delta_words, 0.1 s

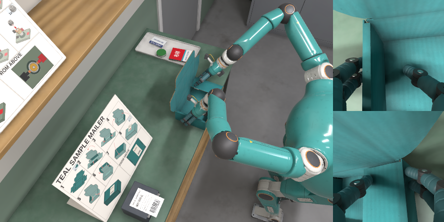R 125 1128 959, -65 76 -6, 41 42 81, 53, tips 0 -34 146, 12 33 147, -12 39 146. L 59 1175 772, -49 86 14, 52 16 84, 47, tips 0 31 144, 12 -34 147, -12 -33 147. Base. Camera 1199, -3 82 57, 100 4 0

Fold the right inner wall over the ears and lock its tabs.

R left 3 down 8 near 1 tipaway 8 cw 1 tipright 3 close 14t500508499i500493500m500498500 L left 1 down 17 away 1 tipnear 2 open 25t500525502i500500500m500500500 B500500500
